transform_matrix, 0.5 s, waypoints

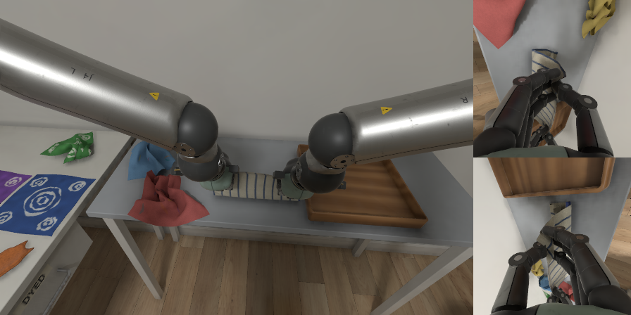R 569 -93 101, 62 5 -78, -79 4 -62, 0, tips 0 -7 146, 23 -6 144, 0 8 149, -23 -4 145. L 569 82 109, 62 -5 -79, 79 3 61, 0, tips 0 8 145, 23 4 144, 0 -7 149, -23 4 145. Base. Camera 139 8 550, 75 7 -65, 9 -100 0
right matrix: 0.000 -0.786 0.618 0.569 -0.998 0.043 0.054 -0.093 -0.069 -0.617 -0.784 0.101; gripper: 0.000; thumb: 0.000 -0.007 0.146; index: 0.023 -0.006 0.144; middle: 0.000 0.008 0.149; ring: -0.023 -0.004 0.145
left matrix: 0.004 0.788 0.615 0.569 0.998 0.034 -0.050 0.082 -0.060 0.614 -0.787 0.109; gripper: 0.000; thumb: 0.000 0.008 0.145; index: 0.023 0.004 0.144; middle: 0.000 -0.007 0.149; ring: -0.023 0.004 0.145
base: 0.000 0.000 0.000

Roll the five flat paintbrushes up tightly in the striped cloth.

right matrix: -0.005 -0.812 0.584 0.590 -0.997 0.047 0.058 -0.093 -0.074 -0.582 -0.810 0.120; thumb: 0.000 0.007 0.138; middle: 0.000 -0.006 0.144; ring: -0.023 -0.006 0.144
left matrix: 0.007 0.815 0.579 0.591 0.998 0.031 -0.056 0.081 -0.063 0.578 -0.814 0.129; thumb: 0.000 -0.005 0.139; index: 0.023 0.003 0.144; middle: 0.000 0.007 0.143; ring: -0.023 0.005 0.144
